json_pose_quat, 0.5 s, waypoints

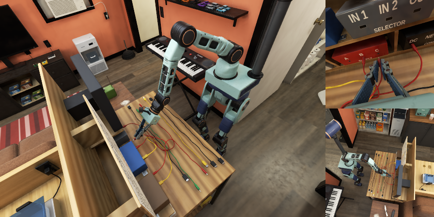R 691 -78 72, 76 -1 -65, -2 -100 0, 10. Base. Camera 800 487 889, -32 -58 -74, -80 59 -11
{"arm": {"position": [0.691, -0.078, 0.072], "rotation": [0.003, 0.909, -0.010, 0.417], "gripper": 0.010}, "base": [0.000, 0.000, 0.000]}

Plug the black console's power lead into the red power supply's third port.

{"arm": {"position": [0.704, -0.079, 0.073], "rotation": [0.007, 0.905, -0.008, 0.425], "gripper": 0.000}}
